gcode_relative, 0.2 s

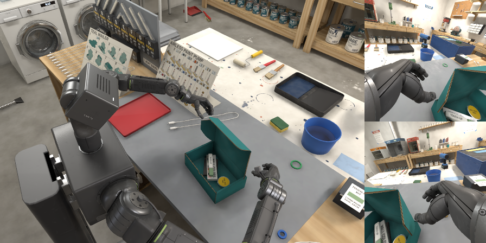R 594 -179 202, 1 77 -64, 100 -2 0, 40, tips 13 13 105, 17 66 105, 3 66 105, -10 66 102, -23 67 92. L 595 186 203, 2 -77 -64, -100 -2 0, 40, tips 13 -13 105, 18 -66 105, 4 -65 106, -11 -66 102, -23 -68 92. Base. Camera 9 -597 1089, 36 62 -69, 86 -51 0

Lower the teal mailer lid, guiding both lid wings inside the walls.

T1 G91 G1 X-7.5 Y24.2 Z-0.9 A-0.3 B-0.2 C0.0 S40.2
T2 G91 G1 X-7.0 Y-24.6 Z-0.8 A0.0 B0.0 C0.0 S40.0
